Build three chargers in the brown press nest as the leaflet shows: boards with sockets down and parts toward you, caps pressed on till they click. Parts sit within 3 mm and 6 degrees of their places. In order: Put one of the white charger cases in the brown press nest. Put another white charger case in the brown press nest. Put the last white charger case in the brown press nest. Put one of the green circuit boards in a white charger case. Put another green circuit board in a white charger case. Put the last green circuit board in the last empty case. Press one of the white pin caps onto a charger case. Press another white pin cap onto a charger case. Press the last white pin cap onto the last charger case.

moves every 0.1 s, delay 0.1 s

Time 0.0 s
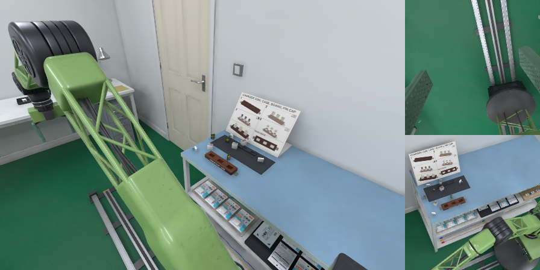C533 R336613426500600500574500568104e422513358 E458533

hold
B500500497
B500500489
B500500477
B500500465
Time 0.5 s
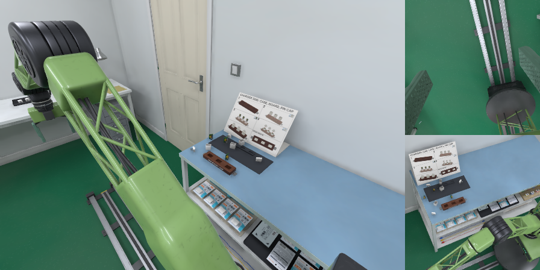C533 R336613426500600500574500568104e421513357 E458533

B500500455
B500500446
B500500438
B500500432
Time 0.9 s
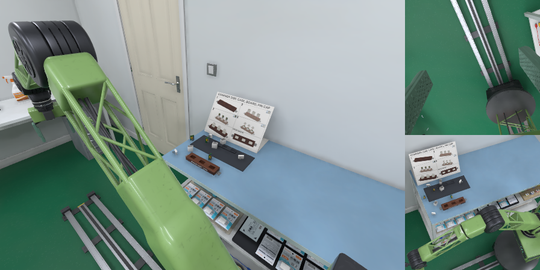C533 R336613426500600500574500568104e422513358 E458533

B500500428
B500500425
B500500423
B500500424
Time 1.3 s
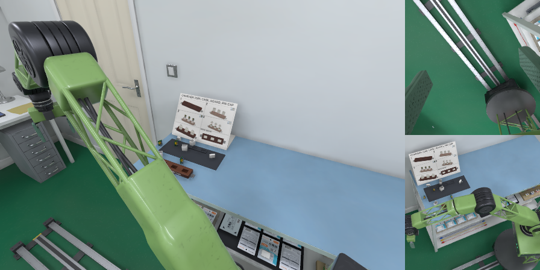C533 R336613426500600500574500568104e422513358 E458533

B500500426
B500500430
B500500436
B500500444
